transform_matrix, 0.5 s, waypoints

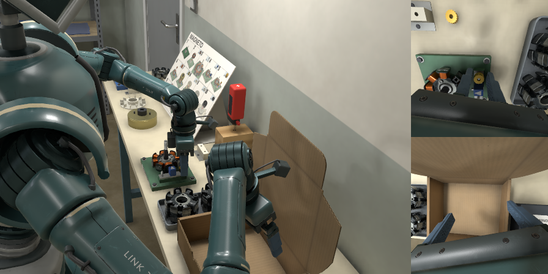R 417 -178 149, 36 10 -93, 26 -97 0, 110. L 391 229 46, 0 0 -100, -21 -98 -1, 29. Base. Camera 95 -741 720, 30 82 -49, 94 -33 3
right matrix: 0.897 0.260 0.358 0.417 0.241 -0.966 0.097 -0.178 0.371 -0.001 -0.929 0.149; gripper: 0.110
left matrix: 0.978 -0.207 0.003 0.391 -0.208 -0.978 0.005 0.229 0.002 -0.005 -1.000 0.046; gripper: 0.029
base: 0.000 0.000 0.000

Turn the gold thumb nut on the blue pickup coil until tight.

right matrix: 0.897 0.260 0.358 0.417 0.241 -0.966 0.097 -0.178 0.370 -0.001 -0.929 0.149
left matrix: 0.745 0.667 0.004 0.390 0.667 -0.745 0.001 0.233 0.004 0.002 -1.000 0.046; gripper: 0.015
